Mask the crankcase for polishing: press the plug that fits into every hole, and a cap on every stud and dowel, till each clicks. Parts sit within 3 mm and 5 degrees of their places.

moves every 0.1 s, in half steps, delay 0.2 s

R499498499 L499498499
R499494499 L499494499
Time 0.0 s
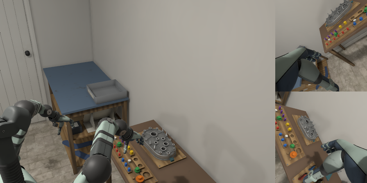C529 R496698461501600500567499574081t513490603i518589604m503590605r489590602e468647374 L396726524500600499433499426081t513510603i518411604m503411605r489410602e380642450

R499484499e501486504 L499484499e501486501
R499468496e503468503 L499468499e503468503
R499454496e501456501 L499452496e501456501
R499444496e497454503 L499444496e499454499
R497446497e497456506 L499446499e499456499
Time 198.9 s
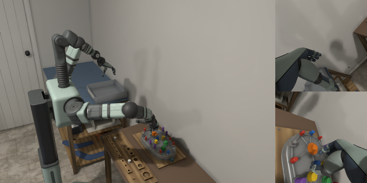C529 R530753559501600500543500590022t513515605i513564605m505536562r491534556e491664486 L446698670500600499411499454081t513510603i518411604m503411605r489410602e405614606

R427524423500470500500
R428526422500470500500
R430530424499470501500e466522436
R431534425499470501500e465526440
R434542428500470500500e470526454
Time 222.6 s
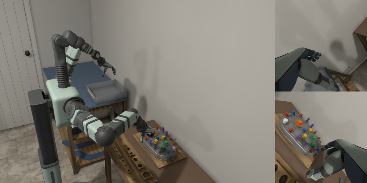C529 R520732517500600500585500553045t512500605i512578605m506537562r491534555e466672446 L446698670500600499411499454081t513510603i518411604m503411605r489410602e405615606

hold
hold
hold
hold
hold
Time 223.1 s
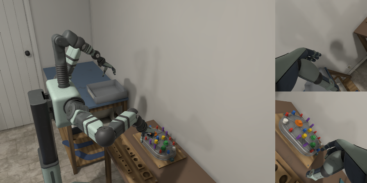C529 R520732517500600500585500553045t512500605i512578605m506537562r491534555e466672446 L446698670500600499411499454081t513510603i518411604m503411605r489410602e405615606

done
